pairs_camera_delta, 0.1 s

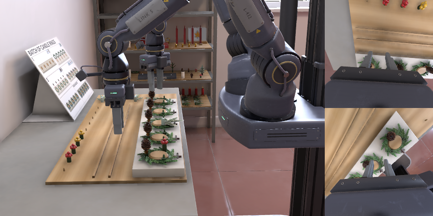R -24 -77 1444, 2 96 28, 70 -22 68, 30. L -116 49 1055, 3 96 29, 0 -29 96, 38. Base. Camera 459, -2 -96 -29

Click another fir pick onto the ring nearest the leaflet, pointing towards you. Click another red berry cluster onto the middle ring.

R: position x=-6 y=-18 z=+66 rotation rx=-0.1 ry=-14.5 rz=-3.9 | L: position x=-51 y=+9 z=+6 rotation rx=-0.1 ry=-0.1 rz=+0.4 | base forward=+0 left=+0 turn_left=+0.0
